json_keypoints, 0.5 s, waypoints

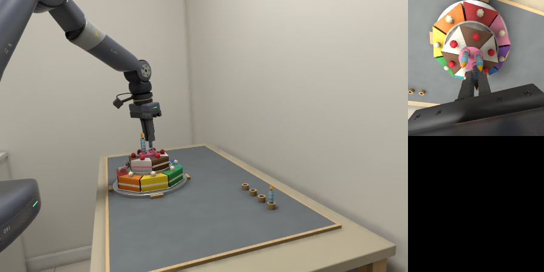R 433 396 170, 9 8 -99, -65 76 0, 11. Base. Camera 484 -577 348, 14 97 -19, 99 -15 -5
{"arm": {"points": [422.7, 387.1, 289.6, 443.3, 384.3, 170.4, 423.3, 407.9, 170.4]}, "base": [0.0, 0.0, 0.000]}

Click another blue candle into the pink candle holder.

{"arm": {"points": [422.7, 387.1, 279.6, 442.6, 385.1, 160.4, 423.9, 407.1, 160.4]}, "base": [0.0, 0.1, 0.000]}
